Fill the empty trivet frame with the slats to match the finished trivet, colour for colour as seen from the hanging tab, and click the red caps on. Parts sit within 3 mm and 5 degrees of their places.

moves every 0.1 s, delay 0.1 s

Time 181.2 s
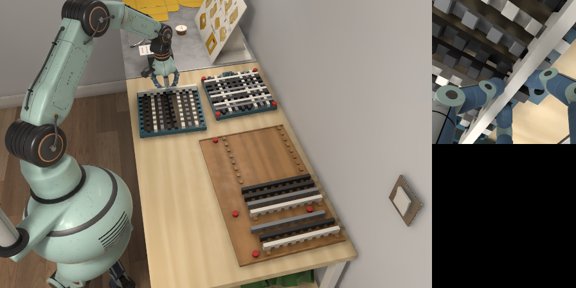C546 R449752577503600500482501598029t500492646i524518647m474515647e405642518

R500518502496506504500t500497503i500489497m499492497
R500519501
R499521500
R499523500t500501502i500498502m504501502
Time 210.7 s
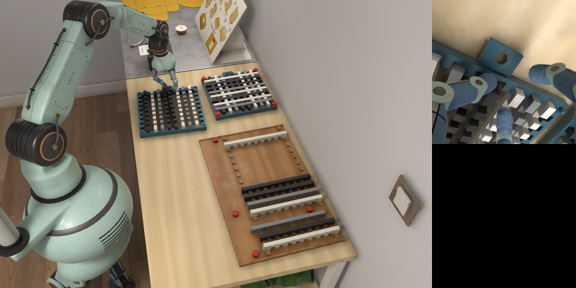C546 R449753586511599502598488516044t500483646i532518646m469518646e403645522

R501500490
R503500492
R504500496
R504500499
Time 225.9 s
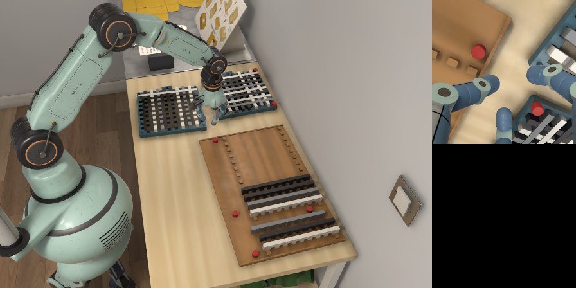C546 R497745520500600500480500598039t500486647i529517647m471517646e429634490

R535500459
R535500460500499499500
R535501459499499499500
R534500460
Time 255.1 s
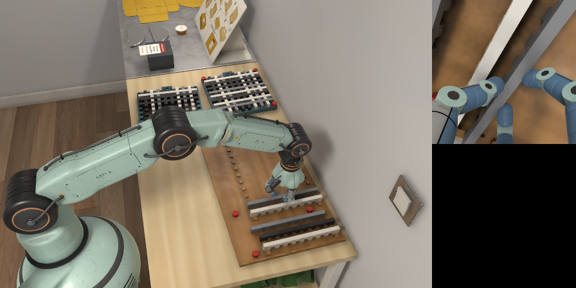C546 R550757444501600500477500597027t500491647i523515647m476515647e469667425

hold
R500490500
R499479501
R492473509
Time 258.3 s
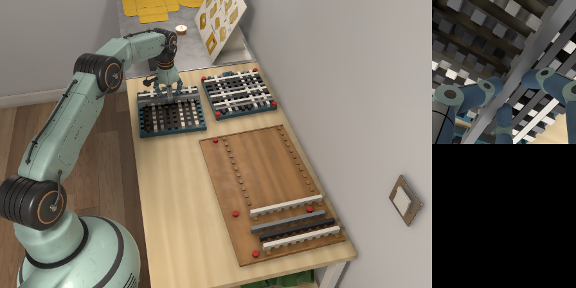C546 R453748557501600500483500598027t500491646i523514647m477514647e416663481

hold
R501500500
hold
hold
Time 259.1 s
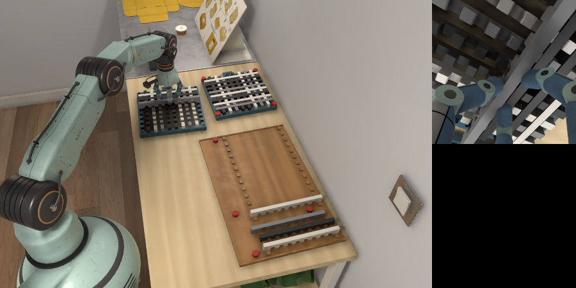C546 R453751558501600500484500599027t500491646i523514647m477514647e416667482

R500507500
R500506500
R500505500
R500505500
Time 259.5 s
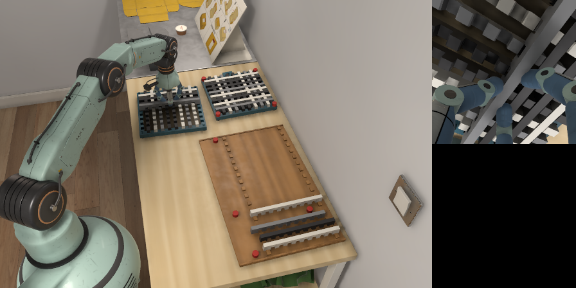C546 R453754558501600501484500599027t500491646i523514647m477514647e416668482

R500504500
Rt500502500i503500500m498501500
Rt500503501i505500501m497501500
Rt500505501i506500501m496500500
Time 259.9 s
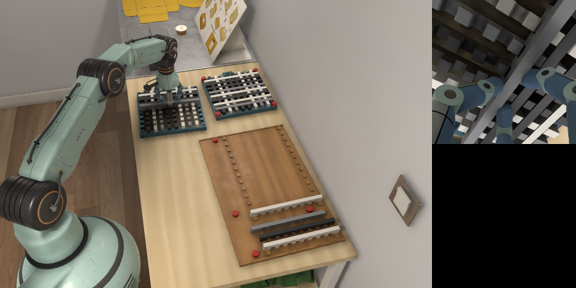C546 R453754558501600501484499599028t500491646i524515646m476515647e417668482

R500504500i506498501m497498500
Rt500505499i504496500m498496499
R499505500t500504497i500494499m500493499
R499504500
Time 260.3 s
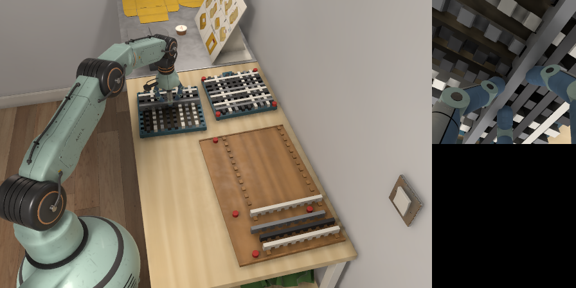C546 R453754558501600501484500599032t500493648i528516647m473516647e416668482

R499504501
R500504502t500500499i496497499m503498500
R500504501i493496499m504497500
R500504500t500501498i491495498m506496500
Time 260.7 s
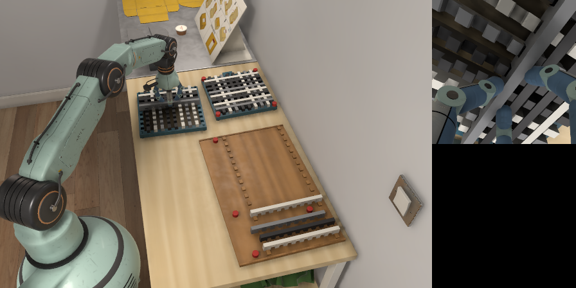C546 R453754558501600501484500599031t500491647i527516647m474515647e416668482

Rt500503498i491494498m506495499
Rt500504498i493493497m506494498
Rt500505499i495493498
hold
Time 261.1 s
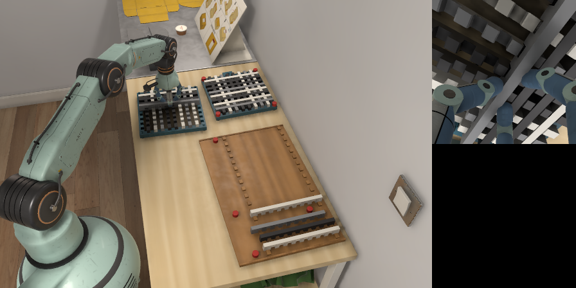C546 R453754558501600501484499599027t500490646i523514647m477514647e416668482

hold
R500504499t500503500i503500500m496500499
R499503499i505500500m494500499
R500503500t500504499i506499499m493499498
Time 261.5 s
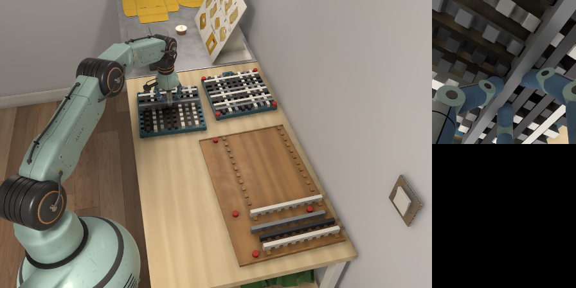C546 R453754558501600500484500599029t500491647i524516647m475516646e416668482

R501503502t500505498i506497499m494496498
Rt500506497i503495499m497495499
R500500500t500507495i500495499m501494501
hold
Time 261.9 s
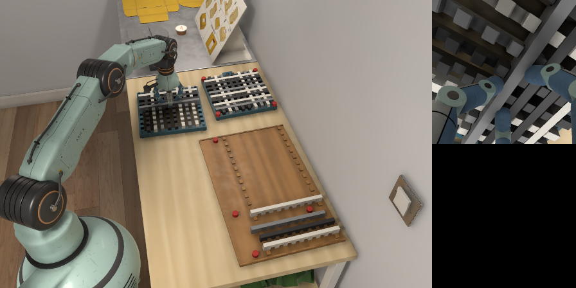C546 R453755558501600501484500599033t500491647i528515646m472515645e416669482

hold
Rt500502500i493499501m506500501
Rt500504499i490499501m508500500
Rt500499499i494500501m505501500
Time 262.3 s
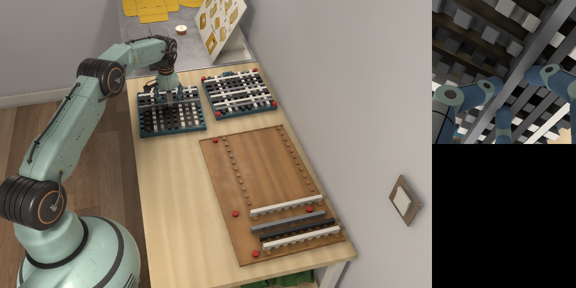C546 R453755558501600501484500599031t500490647i526515647m474515647e416668482

Rt500495499i500499500m499500500
Rt500492498i506500498m493499500
Rt500493498i511500497m490499499
Rt500499500i510501497m495500499
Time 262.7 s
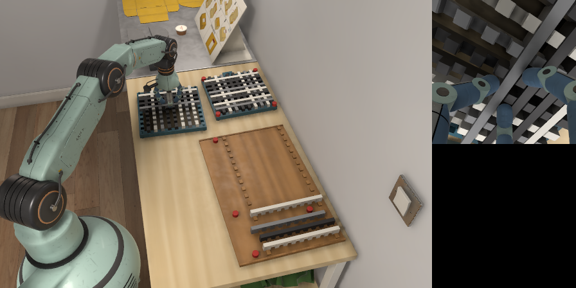C546 R453755558501600501484500599035t500484646i526515647m474515647e416669482

Rt500503502i503501500m494501500
Ri498501502m494502501
R500501500i495502503m494503502
Rt500501500i494502503m494504502
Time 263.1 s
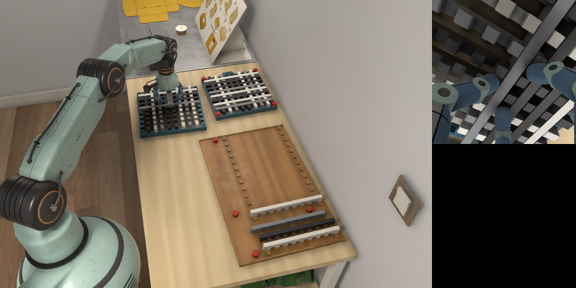C546 R453755558501600501484500599038t500486647i530516646m471515646e416668482

Ri495502502m494504503
Ri498500500m494504503
Ri501500498m495504503
Ri504499497
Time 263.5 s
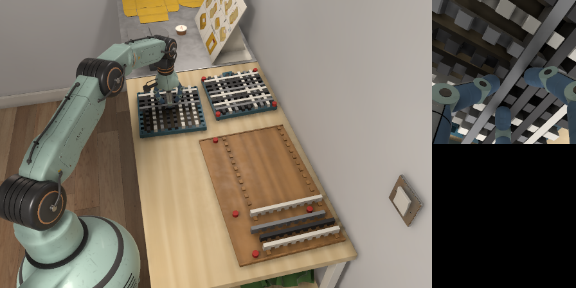C546 R452755558501600501484499599036t500486647i526517648m471515647e416668482

Ri504499499
R501500500m494505501
R502491499m493505500
R505481496m493504499
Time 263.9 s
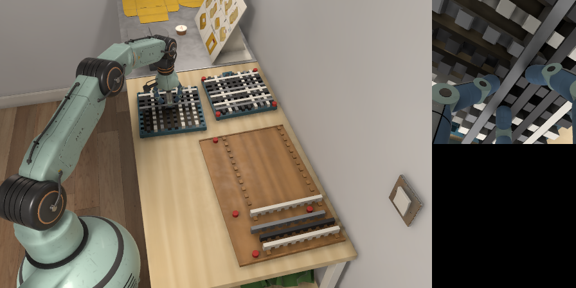C546 R453753558501600501484500599040t500486647i530516646m469518648e416667482

R515479483500499500500m498500498
R525484469i500501500m503498499
R532490462m504497499
R535494460499499500500m504498500
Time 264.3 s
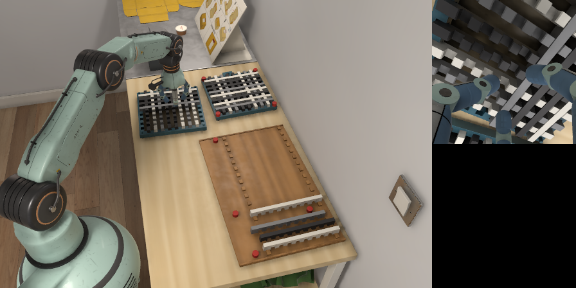C546 R460746549501600501483499599041t500486647i530516646m467518647e418658477

R536496458
R535498458
R536500458500499500500
R536500458
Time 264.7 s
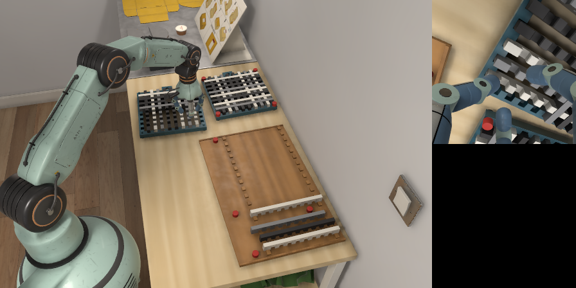C546 R478745528501600501482499598039t500486647i530516646m470517647e427647466

R536500458
R535500459499499500500
R535500458
R537500457
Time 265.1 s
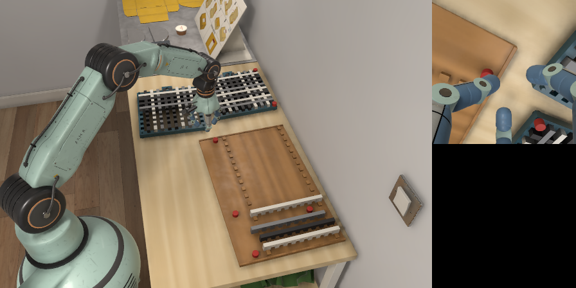C546 R491745512500600500481500598039t500486647i530516646m471517647e432644460

R537500457500499499500
R536500458
R536500458
R535500459499499500500
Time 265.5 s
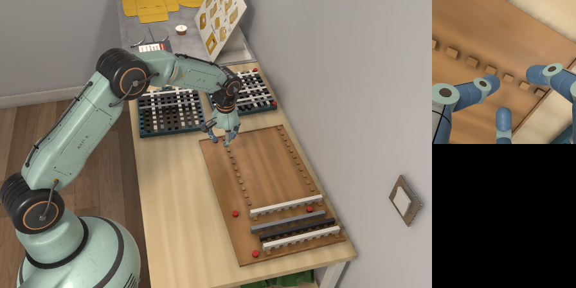C546 R506745493501600501480499598039t500486647i530516646m471517647e440642451

R536500459
R537500458
R536500458500499500500
R535500459
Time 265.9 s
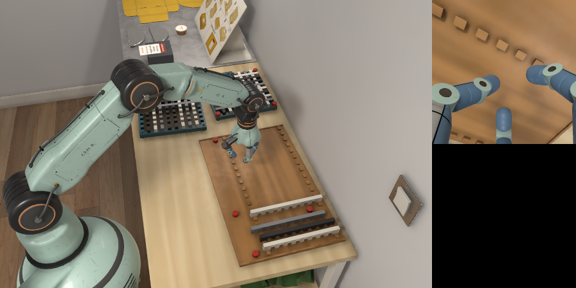C546 R524745472500600500478500598039t500486647i530516646m471517647e452645439

R536500459500499499500
R535501459
R537502457
R536503458499499500500
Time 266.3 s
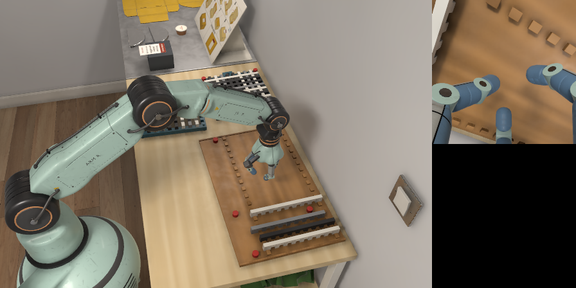C546 R537745456501600500477500597039t500486647i530516646m471517647e458650432

R534505460
R530507466500499499500
R521512476
R511515488
